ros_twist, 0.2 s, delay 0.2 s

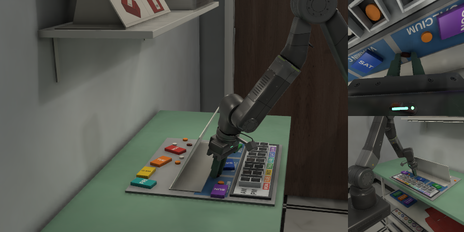R 581 46 24, 26 -10 -96, 37 93 0, 22. Base. Camera 350 1448 645, 24 -93 -29, -97 -24 -3

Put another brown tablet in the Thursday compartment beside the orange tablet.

twist: {linear: {x: -0.002, y: -0.002, z: 0.021}, angular: {x: 0.00, y: 0.00, z: 0.00}}
gripper: {position: 0.017}
cmd_vel: {linear: {x: 0.000, y: 0.000}, angular: {z: 0.00}}
